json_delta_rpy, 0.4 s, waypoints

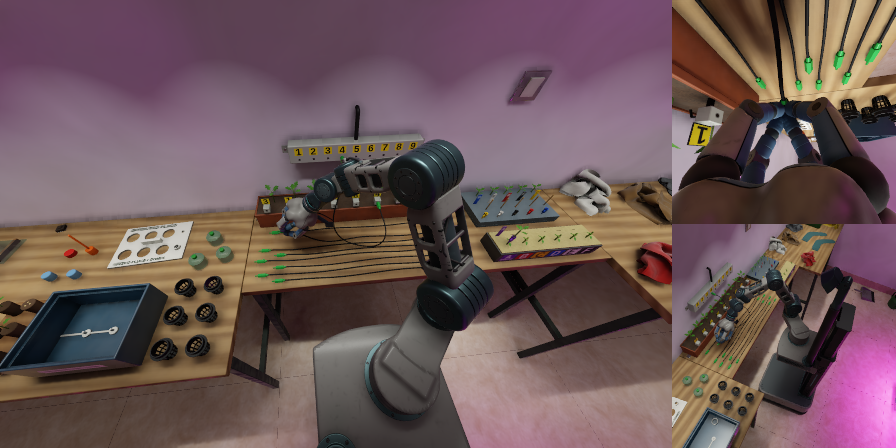R 531 258 117, 17 60 -78, -51 73 45, 0, tips 0 -12 160, 14 0 159, 0 7 158, -9 0 158. Base. Head -8 50. Camera 16 153 726, 64 -9 -77, -14 -99 0

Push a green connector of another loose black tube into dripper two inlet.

{"arm": {"position": {"x": -15.7, "y": -39.1, "z": 23.0}, "rotation": {"roll": -0.8, "pitch": 0.1, "yaw": -17.2}, "thumb": {"thumb_x": 0.0, "thumb_y": 43.1, "thumb_z": -36.0}, "index": {"index_x": -54.1, "index_y": 0.0, "index_z": -57.0}, "middle": {"middle_x": 0.0, "middle_y": -50.3, "middle_z": -55.2}, "ring": {"ring_x": 52.2, "ring_y": 0.0, "ring_z": -57.1}}, "head": {"pan": 0.0, "tilt": -0.1}}
